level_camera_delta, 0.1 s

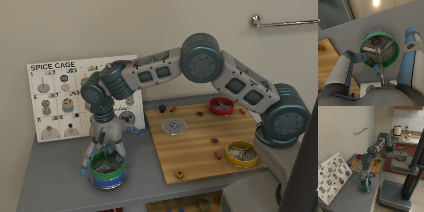R -153 654 692, 7 99 8, -66 -2 75, 26, tips 0 -22 157, 115 0 145, 0 23 157, -114 0 146. Base. Camera 744, -1 56 83, 100 1 0

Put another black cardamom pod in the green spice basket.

R500500500500500500485t500501500i501500500m500498499r500500500
